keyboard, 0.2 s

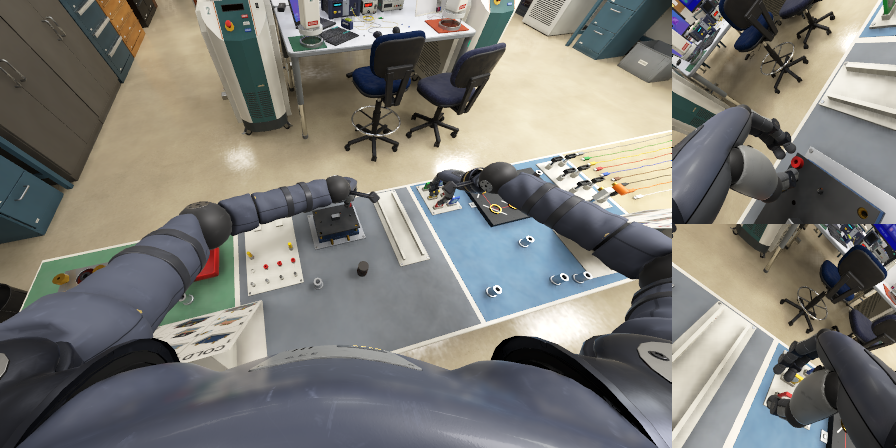R 334 583 459, 0 100 0, -25 0 97, 25, tips 15 27 125, 24 67 126, 6 66 125, -10 40 66, -22 39 60. L 46 645 489, 3 100 4, -26 5 -96, 17, tips 14 -31 124, 24 -62 125, 7 -63 125, -10 -42 57, -22 -41 51. Base. Head 0 59. Camera 734, 0 85 52, 100 0 0

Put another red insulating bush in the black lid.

L> a22 r17 s17 q1 z4 ring 0 0 4 little 0 0 2
